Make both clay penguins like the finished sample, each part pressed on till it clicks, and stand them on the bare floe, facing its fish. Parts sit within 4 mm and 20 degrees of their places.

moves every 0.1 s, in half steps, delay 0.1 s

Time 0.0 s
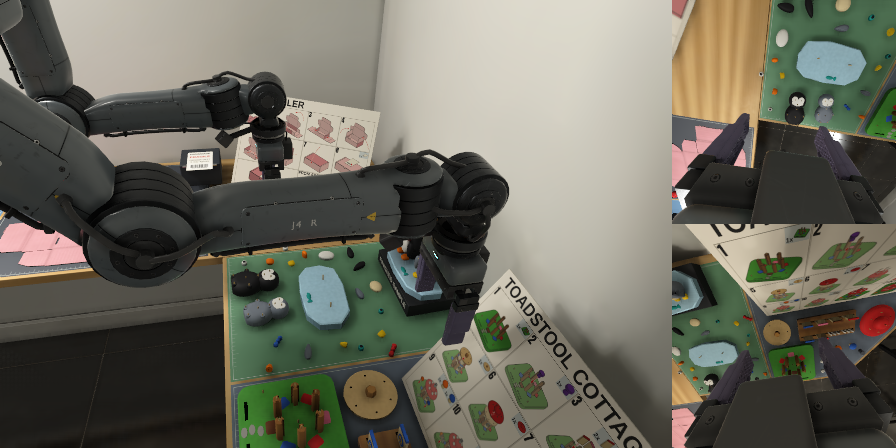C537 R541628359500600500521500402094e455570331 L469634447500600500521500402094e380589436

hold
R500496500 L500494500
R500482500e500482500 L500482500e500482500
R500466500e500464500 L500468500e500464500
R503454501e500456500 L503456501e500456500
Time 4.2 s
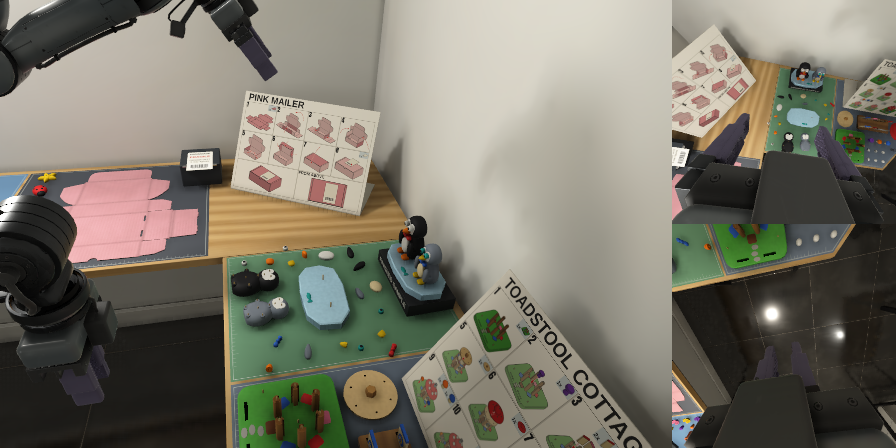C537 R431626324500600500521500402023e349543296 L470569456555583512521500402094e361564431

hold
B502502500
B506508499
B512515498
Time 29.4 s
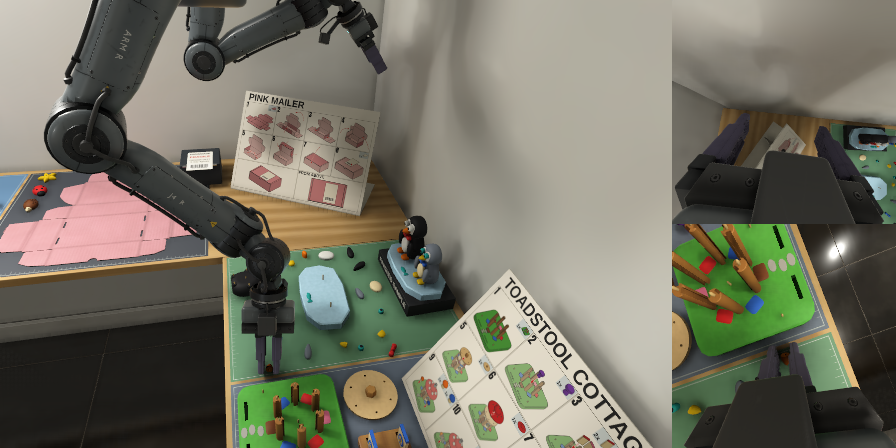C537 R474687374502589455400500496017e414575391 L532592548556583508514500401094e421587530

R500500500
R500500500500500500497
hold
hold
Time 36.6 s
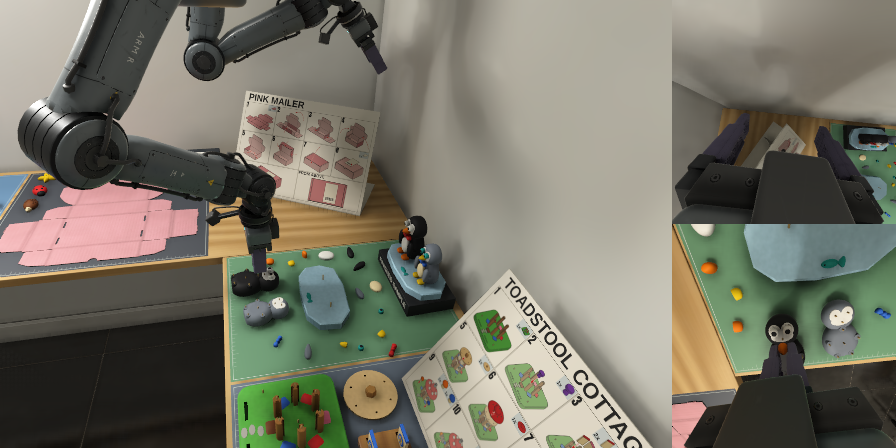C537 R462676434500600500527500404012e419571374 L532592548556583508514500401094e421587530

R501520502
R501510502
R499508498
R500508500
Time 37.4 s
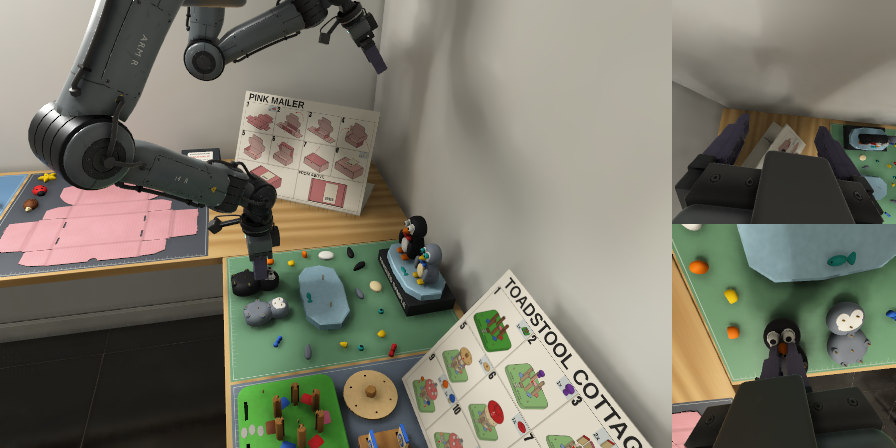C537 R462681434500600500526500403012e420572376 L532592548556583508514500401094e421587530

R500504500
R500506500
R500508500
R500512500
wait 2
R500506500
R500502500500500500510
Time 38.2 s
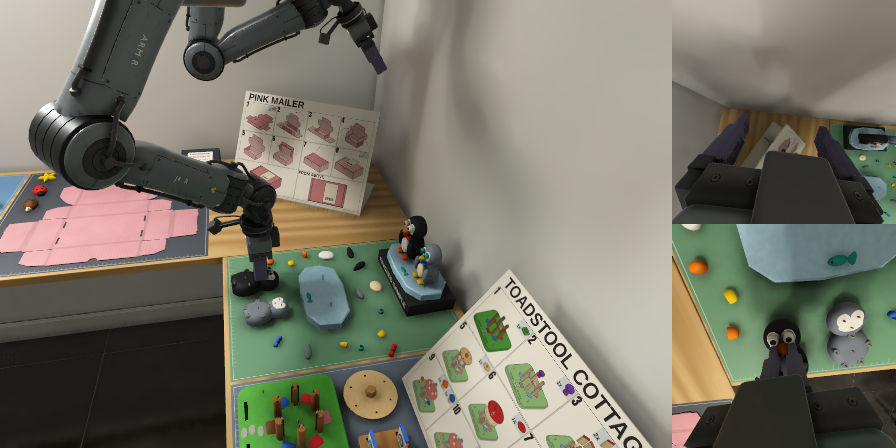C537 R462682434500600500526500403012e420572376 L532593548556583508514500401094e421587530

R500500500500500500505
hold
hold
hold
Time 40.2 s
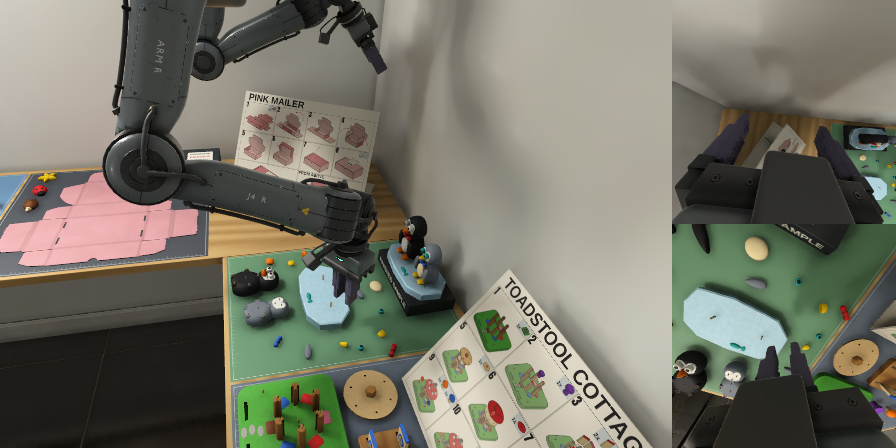C537 R516670403500600500580500440020e446581378 L532592548556583508514500401094e421587531

R591518444500466500500
R576534455500472500500
R546544472500484500500
R521542488500494500500
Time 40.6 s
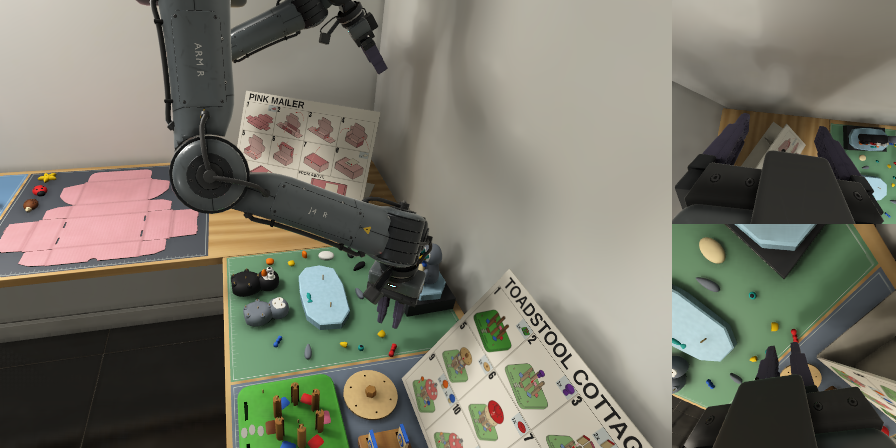C537 R534674393500600500591500459020e462580375 L532592548556583508514500401094e421587531

R501530497
R500516500499500498500
hold
hold
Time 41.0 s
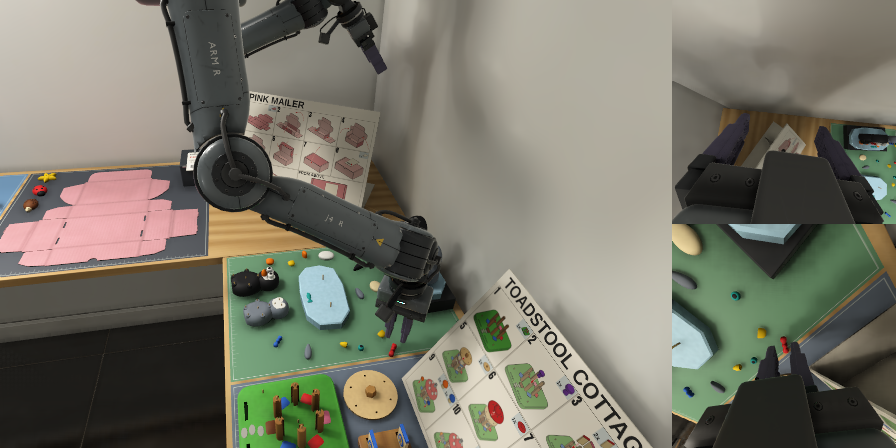C537 R536680391500600500592500462020e467580375 L532592548556583508514500401094e421587531

hold
hold
hold
R498522501
R496544502500498500500
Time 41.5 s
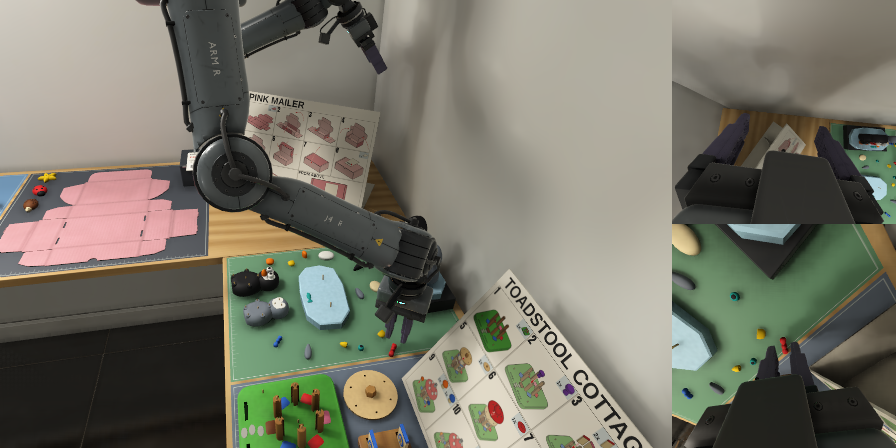C537 R536682391500600500592500461020e467580375 L532592548556583508514500401094e421587530

R497542504
R501528502
R502516499
hold
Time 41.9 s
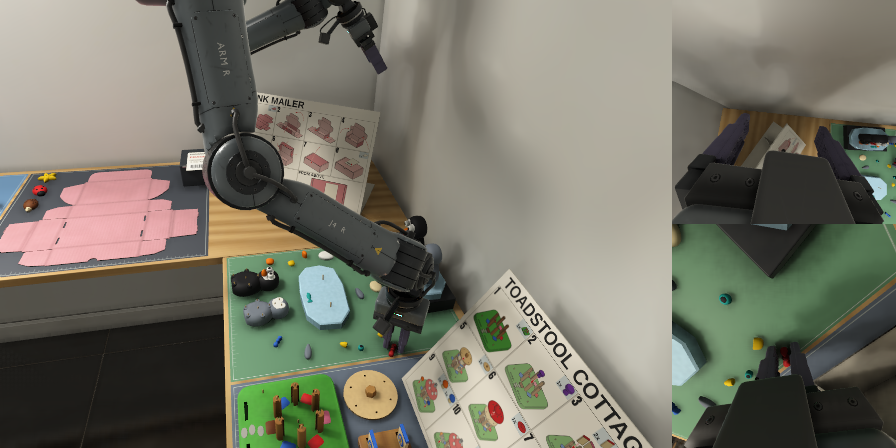C537 R536689392500600500593500462020e470580377 L532592548556583508514500401094e421587531

R498502501
R500500500500500500480
R500500500
hold
hold
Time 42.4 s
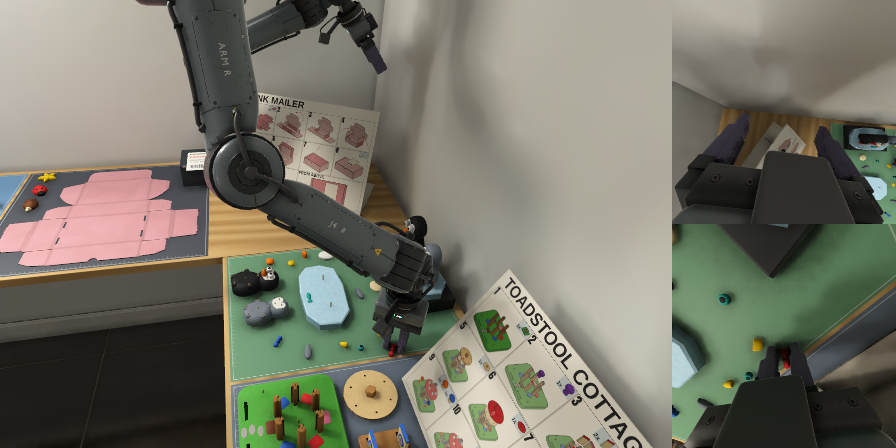C537 R536689392500600500593500462010e470580377 L532592548556583508514500401094e421587530

hold
hold
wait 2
R500494500
R501490502
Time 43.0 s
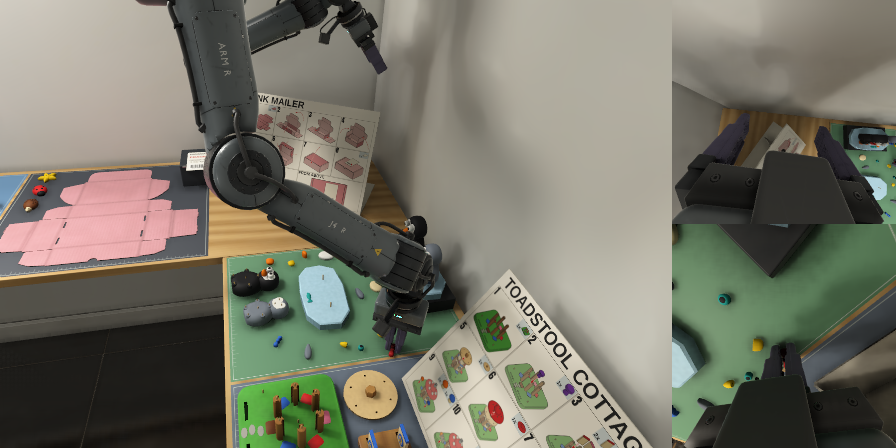C537 R536689392500600500593500462009e470580377 L532592548556583508514500401094e421587530

R509492515
R518498529
R517504527
R510510513
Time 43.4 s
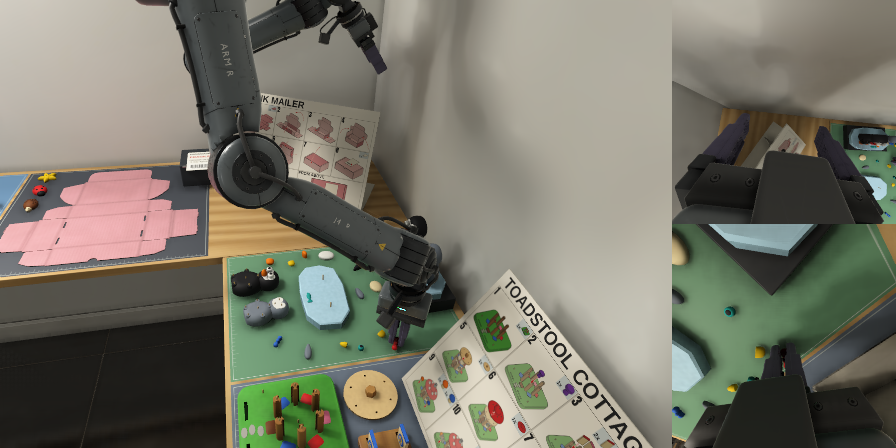C537 R539688396500600500593500462009e472581379 L532592548556583508514500401094e421587531

hold
R501502502
hold
hold
R499500498500500500510
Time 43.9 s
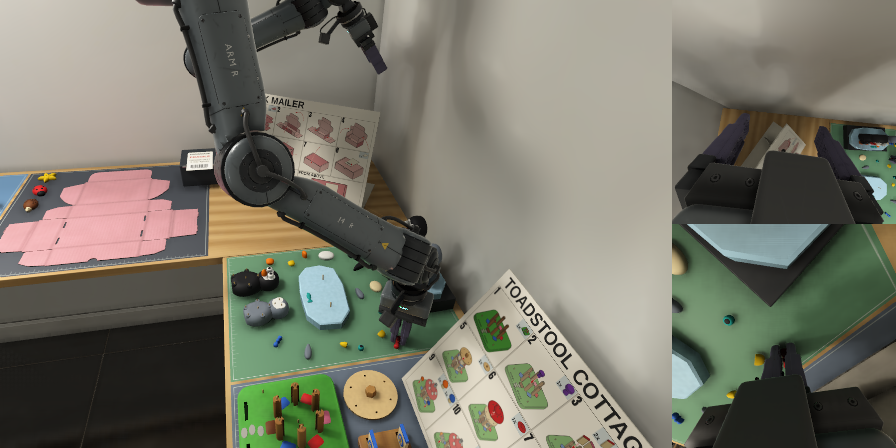C537 R539689397500600500593500462009e473581380 L532592548556583508514500401094e421587530

R500500500500500500507
R500500500
hold
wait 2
R500498500
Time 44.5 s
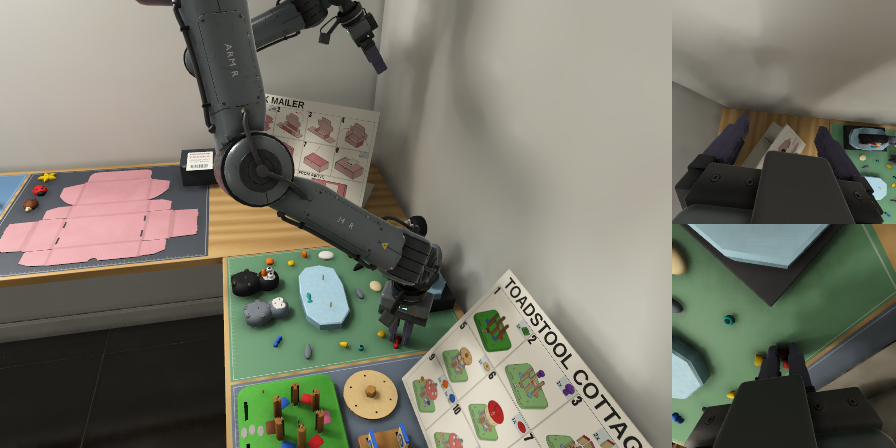C537 R539689397500600500593500462016e473581380 L532592548556583508514500401094e421587530

R500486500
R500474500500506500500
R501470497500530500500
R499472498500556500525
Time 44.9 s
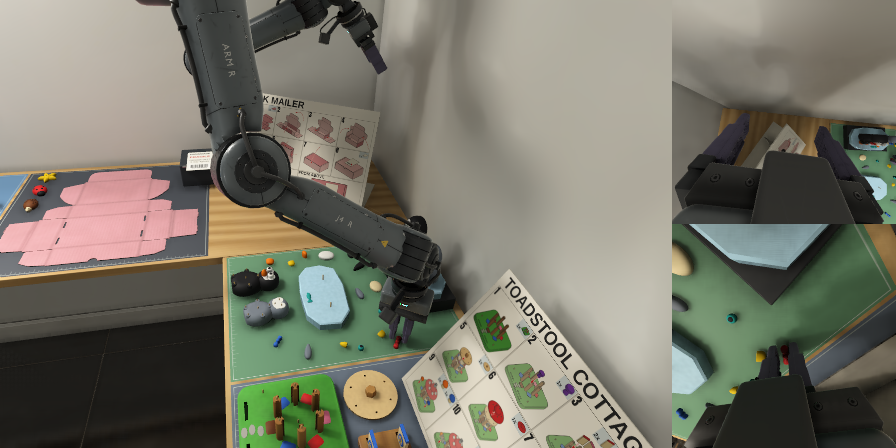C537 R539685396500600500591500458016e470581379 L532592548556583508514500401094e421587530

R497478499500574500500
R496486497500584500500
R498492496500590500500
R498496496500590500500
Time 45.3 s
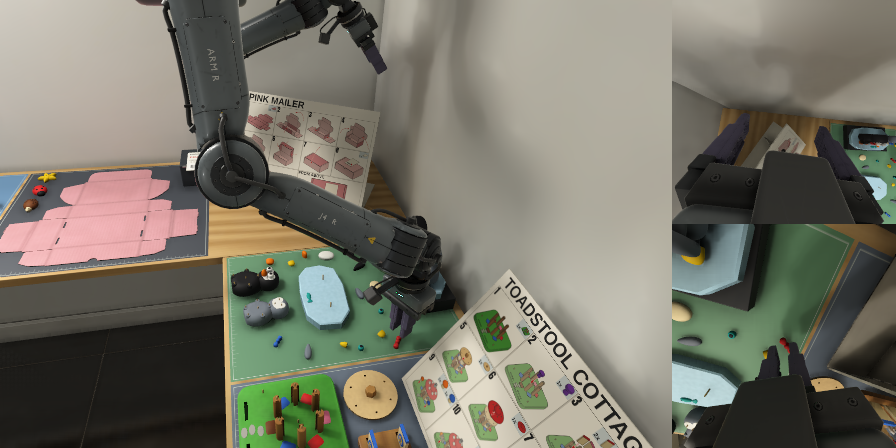C537 R539681396500600500552500415022e462585387 L532592548556583508514500401094e421587530

R498498496500588500500
R498498496498586501500
R498498496498572501500
R498500496500556500500
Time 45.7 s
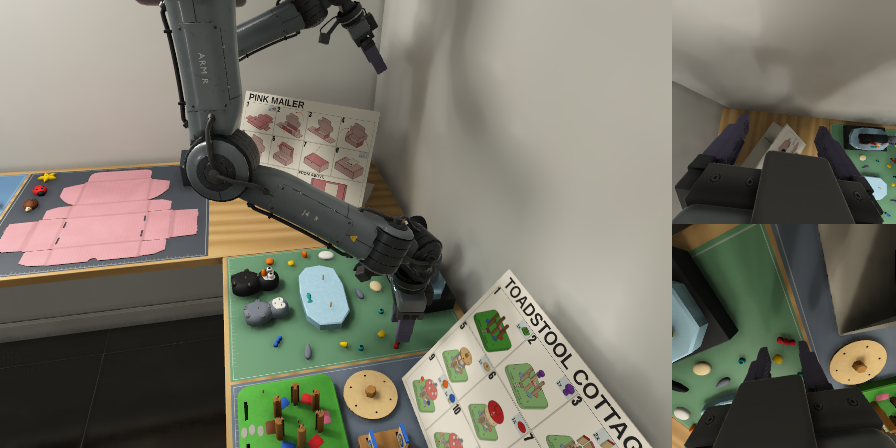C537 R539681395500600500495500400041e459587395 L532592548556583508514500401094e421587530

R498500496500538500500
R502500499500524500500
hold
hold
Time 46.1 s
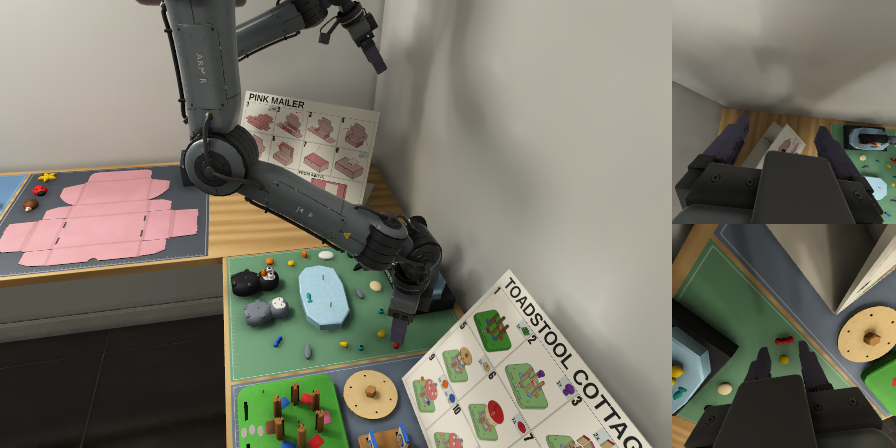C537 R539681395500600500462500407041e458588400 L532592548556583508514500401094e421587530

hold
hold
hold
R499522498
R501542497
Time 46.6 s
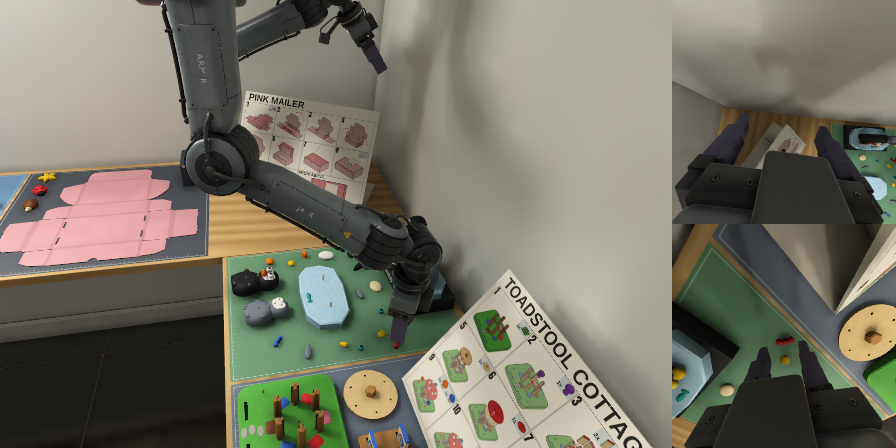C537 R539681395500600500463500407041e459588400 L532592548556583508514500401094e421587530

R501542497
R502530499
R498516501
R500506500
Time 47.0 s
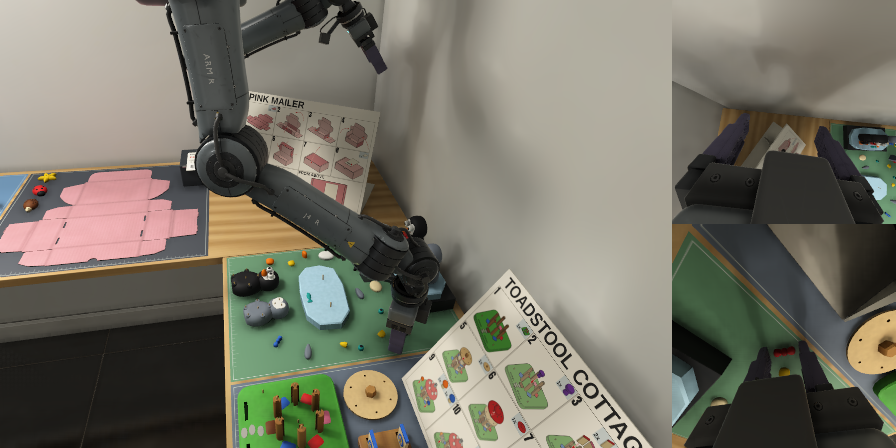C537 R539689394499600500463500407041e462588399 L532592548556583508514500401094e421587530

hold
hold
R500500500500500500460
hold
hold
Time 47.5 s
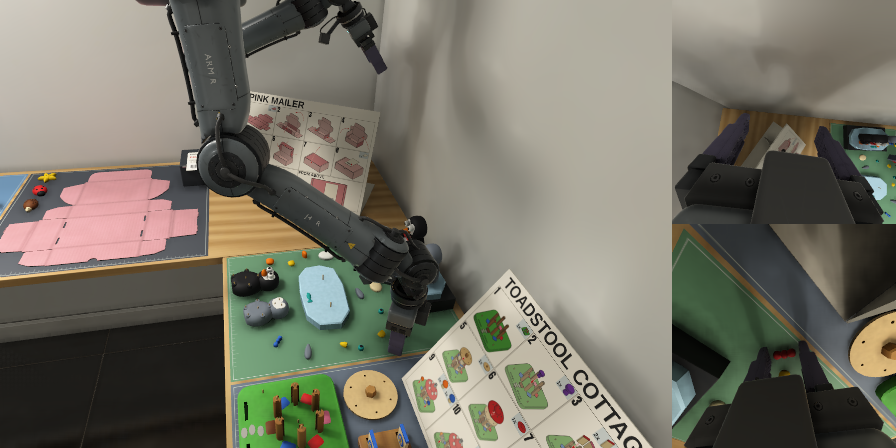C537 R539690394500600500463500407041e463588399 L532592548556583508514500401094e421587530

hold
hold
hold
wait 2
R500486500
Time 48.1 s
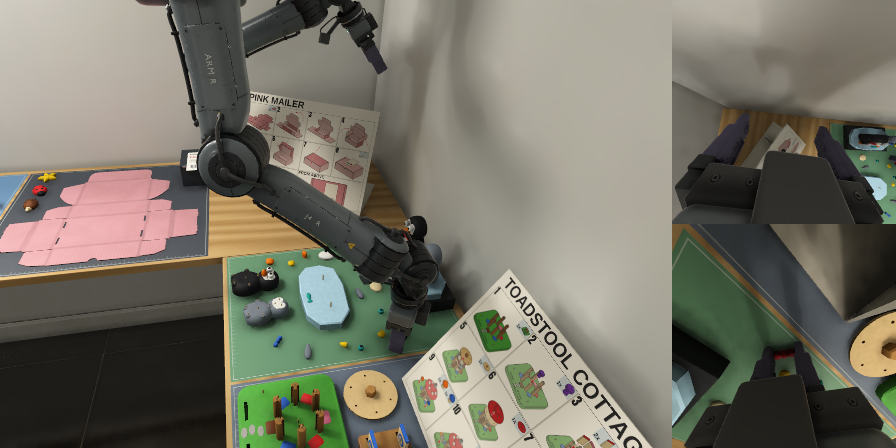C537 R539690394500600500463500407029e463588399 L532592548556583508514500401094e421587530

R498468501
R489446505500498500500
R473432513500494500500
R442444532500486500500
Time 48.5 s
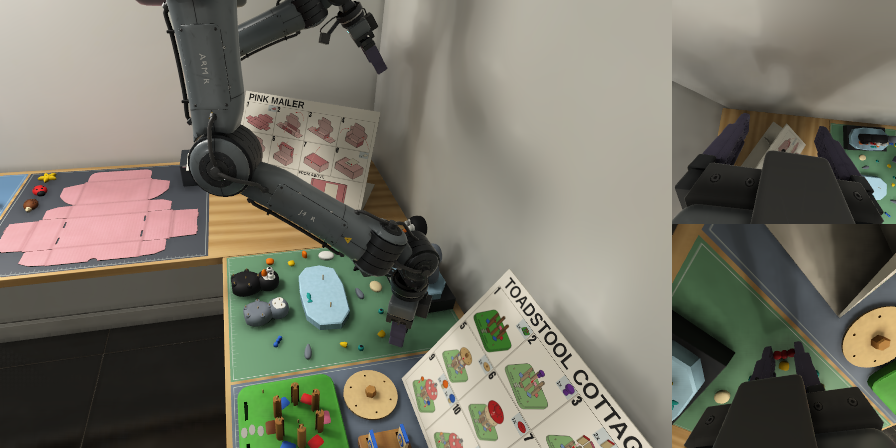C537 R537681395500600500464500407029e454588401 L532592548556583508514500401094e421587530

R410468549500478500500
R392488557500476500500
R390498558500474500500
R392500557500472500500
